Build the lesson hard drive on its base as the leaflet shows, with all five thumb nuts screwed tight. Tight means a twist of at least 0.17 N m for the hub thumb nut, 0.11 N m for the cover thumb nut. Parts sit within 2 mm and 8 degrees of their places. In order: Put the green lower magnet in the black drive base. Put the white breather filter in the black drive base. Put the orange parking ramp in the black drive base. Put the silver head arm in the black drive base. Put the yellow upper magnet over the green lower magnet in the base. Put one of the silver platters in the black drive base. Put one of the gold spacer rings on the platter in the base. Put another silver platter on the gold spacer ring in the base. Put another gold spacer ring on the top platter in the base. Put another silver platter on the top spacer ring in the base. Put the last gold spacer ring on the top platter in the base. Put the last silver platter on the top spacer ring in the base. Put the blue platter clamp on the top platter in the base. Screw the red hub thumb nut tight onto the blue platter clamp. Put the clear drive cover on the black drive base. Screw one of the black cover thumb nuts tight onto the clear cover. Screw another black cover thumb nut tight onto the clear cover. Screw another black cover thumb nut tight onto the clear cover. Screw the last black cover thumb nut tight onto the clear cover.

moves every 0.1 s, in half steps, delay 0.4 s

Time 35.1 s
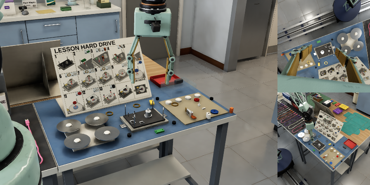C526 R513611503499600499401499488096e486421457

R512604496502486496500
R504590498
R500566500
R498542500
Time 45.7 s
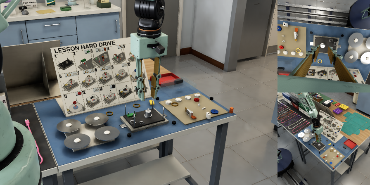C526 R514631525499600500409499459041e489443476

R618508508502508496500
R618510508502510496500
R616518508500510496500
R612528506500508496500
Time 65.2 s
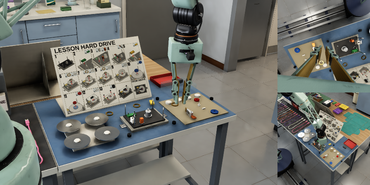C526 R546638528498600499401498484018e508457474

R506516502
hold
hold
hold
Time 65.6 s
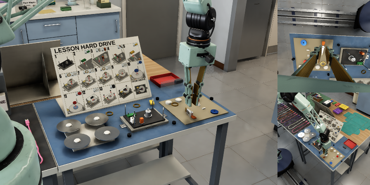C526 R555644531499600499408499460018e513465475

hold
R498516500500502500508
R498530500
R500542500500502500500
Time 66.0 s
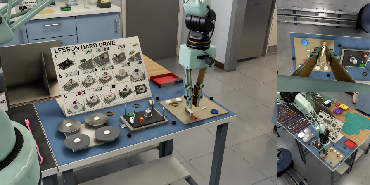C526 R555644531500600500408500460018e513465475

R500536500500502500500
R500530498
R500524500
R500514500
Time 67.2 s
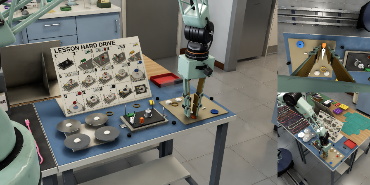C526 R555655531500600500408500462026e515473478

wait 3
R500484500
R498466500500504500500
R486438498500520500500
R472426496500540500500
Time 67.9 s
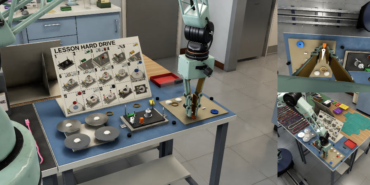C526 R555655531500600500408500462014e515473478

R458432494498560500500
R448450492496572502500
R444470492496578504500
R444476492498578504500
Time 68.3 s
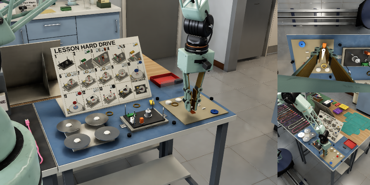C526 R552644531501600501403501475014e511463475

R444484490500578502500
R444490492500578502500
R442492492498580502500
R444496492498580504500
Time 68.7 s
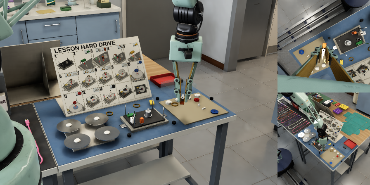C526 R542636529501600501404501529014e504453474

R446496492498578502500
R446498492500578502500
R444500492500580502500
R444500490500580502500
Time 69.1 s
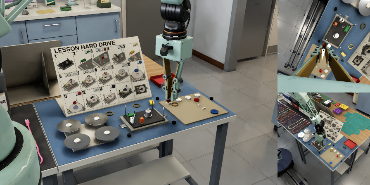C526 R530634527501600500436500577014e497448475

R444500492500578502500
R444500492500578502500
R444500492498578502500
R444500492498580502500
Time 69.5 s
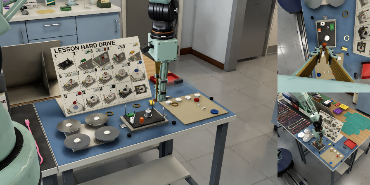C526 R518634525501600501488500599014e491445477

R444502490500580502500
R446504492500578502500
R450504492500572502500
R458508494500560502500
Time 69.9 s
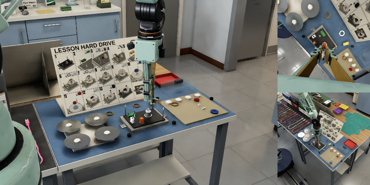C526 R507634523501600500544500590014e484442478

R466514494500546502500
R482528496500526502500
R494540500
R500540500
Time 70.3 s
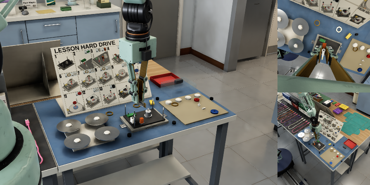C526 R497635521501600500582499557014e478441480

R500528502
R500512500
hold
hold
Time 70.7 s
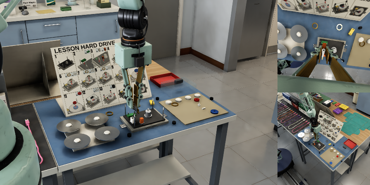C526 R494642521500600499588500547014e478447484

hold
hold
hold
hold
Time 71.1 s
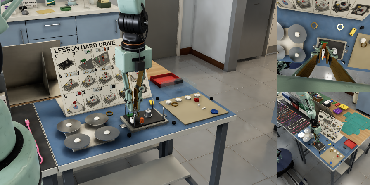C526 R494644521500600500588500547014e479448485

R500504500
R500510502500498500500
R500512502
R500512500
R500516500
R500526500
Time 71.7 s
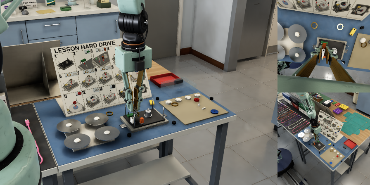C526 R494644521500600500588500547014e479448485

R500524502
R500518500
hold
R500504500
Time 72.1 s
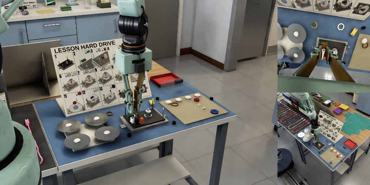C526 R494647521500600500588500548014e479452487

hold
hold
R500502500500500500514
R500502500500500500511
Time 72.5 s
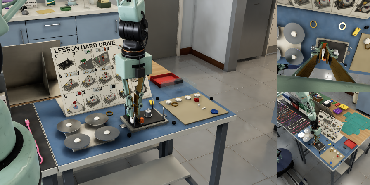C526 R494650521500600500588500548014e480453488

hold
hold
R500500500
hold
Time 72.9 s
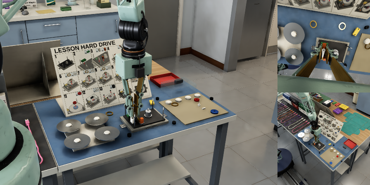C526 R494650521500600500588500548014e480453488

R500496500
R500484500
R500468502500498500500
R506454518500484500500
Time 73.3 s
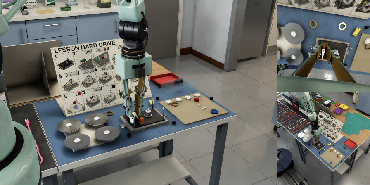C526 R494651521500600500588500548026e480454488

R516450536500466500500
R528460562498444500500
R538474582498426500500
R542492594500416500500
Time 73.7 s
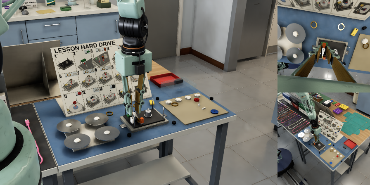C526 R494646521500600500587500549026e479451486

R542500594502416500500
R542506590502416500500
R538516588502420500500
R532528574504434498500
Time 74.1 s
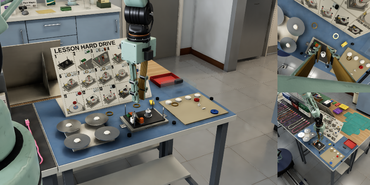C526 R501639538500600499552501586026e479450486

R524536556504452498500
R514536532504472498500
R508530514506488498500
R502516502506496498500
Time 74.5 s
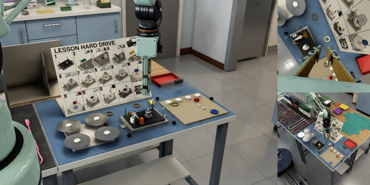C526 R508640554499600498503502600026e481459490

hold
hold
hold
hold
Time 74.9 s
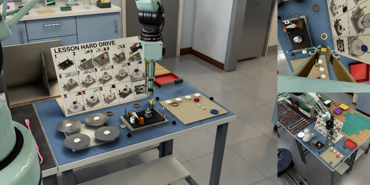C526 R511647560499600499485501599026e483468495

hold
R500514500500502500520
R500526502
R500538502
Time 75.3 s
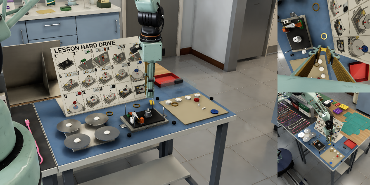C526 R511647560500600500485500599026e483468495

R500538500
R500532500
R500524500
R500512500
R500504500
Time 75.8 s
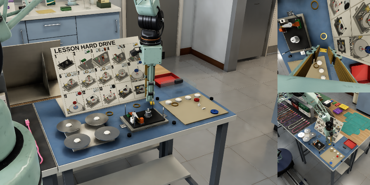C526 R511653560500600500485500599046e484473497

hold
hold
R500500500500500500476
hold
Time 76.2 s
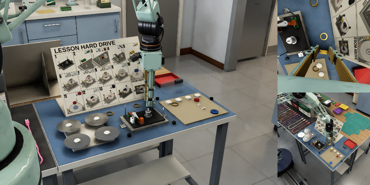C526 R511657560500600500485500599046e484475498

hold
hold
hold
hold
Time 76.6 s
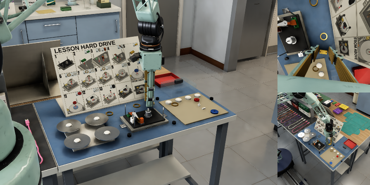C526 R511657560500600500485500599040e484475498

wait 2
R500484500
R500462498500498500500
R496428492500486500500
R490408480498470500500
R482410464498446500500
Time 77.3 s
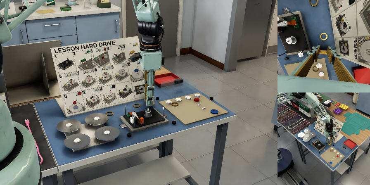C526 R511657560500600500485500599034e484475497

R474428450498426500500
R472456444496418502500
R472472442494416502500
R472488444494416502500
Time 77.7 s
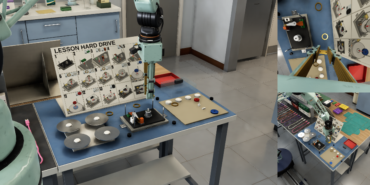C526 R509642557501600502471499596034e481459491

R472496444496416500500
R472498444498418500500
R472502444498418500500
R472506442496416502500
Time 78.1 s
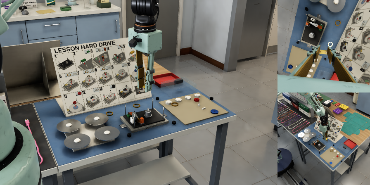C526 R504633546500600501422500563034e478448485

R472508442496416502500
R474512448498424500500
R478520456498436500500
R486534472498458500500
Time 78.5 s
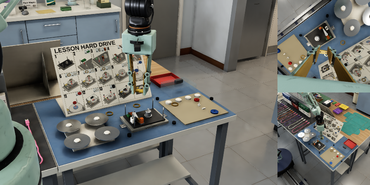C526 R499633535501600502401500515034e477444483

R494550488498482502500
R498550498498496502500
R500538500
R500520500
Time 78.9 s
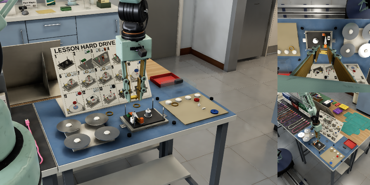C526 R494636524501600501410501457034e476443482

hold
hold
hold
hold
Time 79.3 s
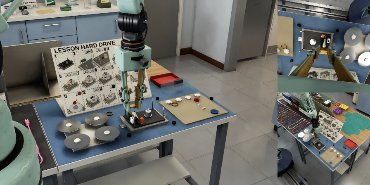C526 R493645523499600499411499453034e478449486

hold
hold
R500504498
R500510496
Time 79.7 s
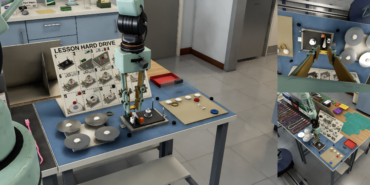C526 R493645523500600500411500454034e478450486

R500514498
R500516500
R500518500
R500518500
R500512500
hold
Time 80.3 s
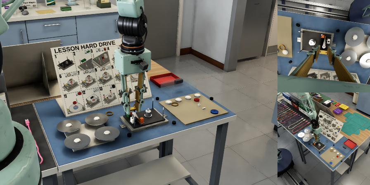C526 R493648523500600500411500454034e479452487

hold
R500502500500500500514
R500502500500500500506
hold
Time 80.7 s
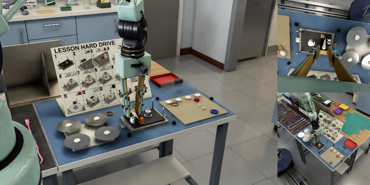C526 R493650523500600500411500454034e479454488

hold
hold
hold
hold
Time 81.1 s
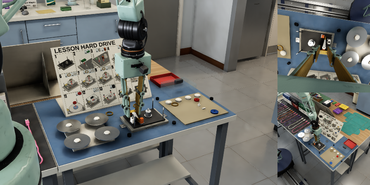C526 R493650523499600501411500454034e479454488

hold
R500490500
R500476500
R500456500
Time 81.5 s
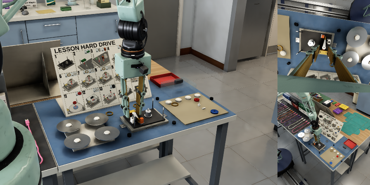C526 R493651523500600500411500454041e479454488

R500442500
R496442496498504500500
R492456488498508500500
R482474474498516500500
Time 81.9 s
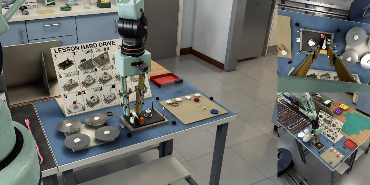C526 R493646523500600501411500454041e478450486

R470486456498526500500
R458492442498534500500
R454496436500538500500
R456500436500538502500
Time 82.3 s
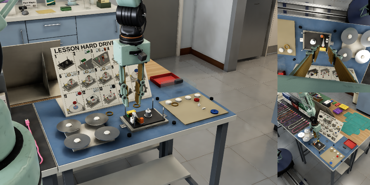C526 R492636520500600500409500459041e475441481

R456502436498538502500
R456504438496538502500
R454510436496538502500
R458520440498536502500
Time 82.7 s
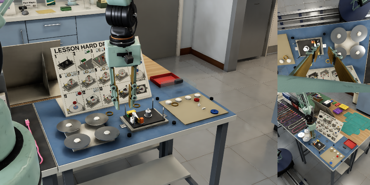C526 R483635507501600502401501484041e472437479

R464534448498530502500
R474538464498522500500
R486532482498512502500
R494520492
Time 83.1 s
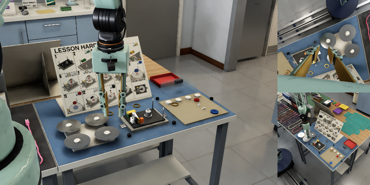C526 R474638494500600501401500511041e468436479

hold
R500502500
hold
hold
